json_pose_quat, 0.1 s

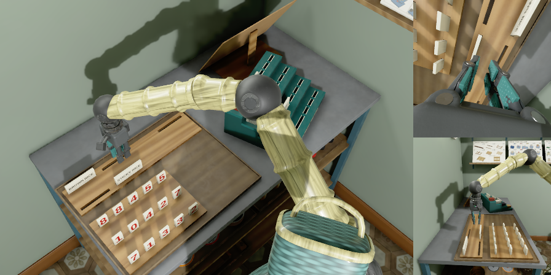R 836 106 127, 0 0 -100, 97 26 0, 22. Base. Camera -47 294 1337, 52 -31 -80, -52 -85 0
{"arm": {"position": [0.836, 0.106, 0.127], "rotation": [0.000, 0.608, 0.794, -0.002], "gripper": 0.022}, "base": [0.000, 0.000, 0.000]}

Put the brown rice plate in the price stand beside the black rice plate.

{"arm": {"position": [0.843, 0.145, 0.119], "rotation": [-0.001, 0.615, 0.789, 0.000]}}
